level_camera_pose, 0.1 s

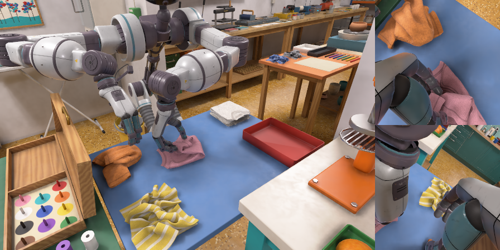R -215 428 665, -1 100 1, 56 1 -83, 50, tips 21 23 153, 29 93 155, 6 94 154. L -62 520 750, 55 81 20, 77 -58 27, 33, tips 21 -31 153, 30 -85 154, 6 -85 154. Base. Camera 585, -2 51 86, 100 5 0
R446607416499600501556501417050t500500500i500500500m500500500 L485630438555581520577442527033t500500500i500500500m500500500 B500500500

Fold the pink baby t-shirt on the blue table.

Ri501500500 L485630438555581520576442527034m500501500
